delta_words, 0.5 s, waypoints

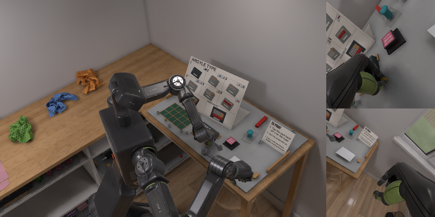R 173 1120 767, 0 100 0, 80 0 61, 6, tips 15 32 125, 15 62 126, 6 44 74, -10 40 66, -21 39 59. L 107 1404 1206, -19 97 17, -67 0 -74, 0, tips 15 -38 124, 16 -55 126, 6 -44 69, -10 -40 61, -21 -40 55. Base. Camera 1438, -7 67 73, 99 11 0

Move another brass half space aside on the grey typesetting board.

R right 0 close 1t500500500i500500500m500500500r500500500l500500500 L left 15 up 41 away 4 ccw 15t501492498i502508497m500500496r500500497l500499498
